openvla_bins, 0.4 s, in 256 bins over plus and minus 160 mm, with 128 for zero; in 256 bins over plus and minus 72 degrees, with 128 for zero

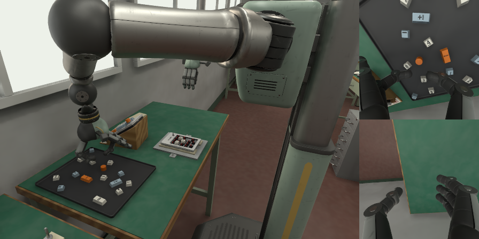R 67 -195 1173, -2 91 41, -38 38 -84, 72, tips 0 -45 145, 23 44 147, 0 44 147, -23 44 147. L -270 129 734, 4 89 46, -78 32 -54, 25, tips 0 22 129, 23 -102 130, 0 -21 131, -23 -102 129. Base. Camera 479, 3 -91 -41

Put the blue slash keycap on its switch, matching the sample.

128 128 128 128 128 128 145 128 128 128 128 128 128 128 128 128 128 128 128 80 149 109 129 106 117 51 128 128 128 128 128 128 128 128 128 128 128 128 128 128 128
